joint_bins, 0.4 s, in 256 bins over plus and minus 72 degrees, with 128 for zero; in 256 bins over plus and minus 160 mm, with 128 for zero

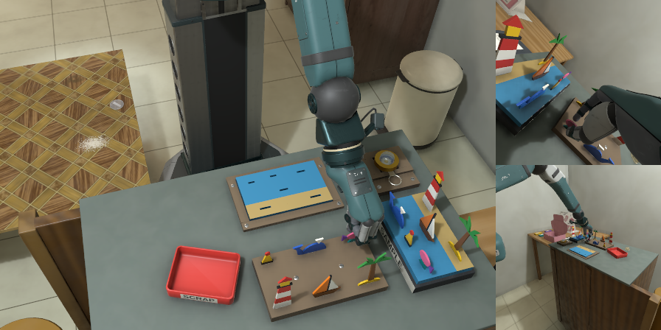R joints 2 54 85 1 -2, 740 -7 977, 5 -2 -100, 100 -1 5, 6, tips 15 32 125, 16 61 125, 6 44 74. Torso joints 771. Base. Camera 1121 -341 1717, -60 22 -77, 34 94 0

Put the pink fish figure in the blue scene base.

128 129 128 127 128 11 127 131 128 128 126 128 128 128 128 128 128 128 128
